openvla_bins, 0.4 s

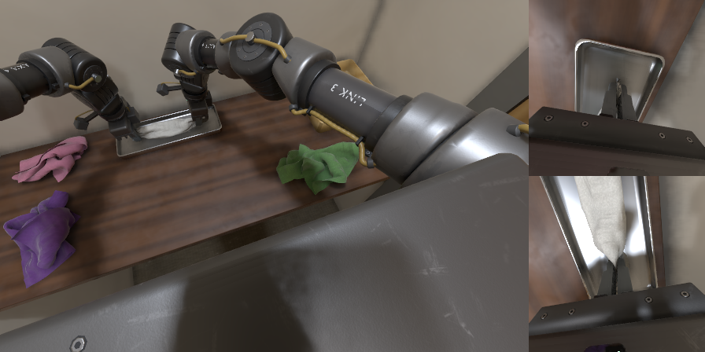R -219 -184 765, -19 40 90, -33 -89 33, 4. L -406 -127 737, -4 36 93, -32 -89 33, 5. Base. Camera 619, 0 -46 -89

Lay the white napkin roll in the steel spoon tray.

128 128 128 128 129 127 71 128 128 128 128 129 128 69 128 128 128
